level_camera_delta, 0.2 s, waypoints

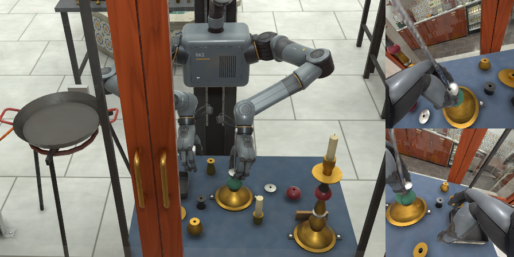R -19 1193 1336, 29 95 -11, -36 0 -93, 76, tips 17 0 123, 28 93 125, 6 93 124, -13 40 67. L 119 1179 1257, -30 95 -10, -33 0 94, 36, tips 17 -20 124, 26 -71 125, 6 -72 125, -13 -42 57. Base. Camera 1314, -2 61 79, 100 3 0

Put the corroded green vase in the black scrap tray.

R511499492500500500499t500501500i500500499m500500500r500500500 L500466501500500500485t501484497i499508498m500510498r500501500
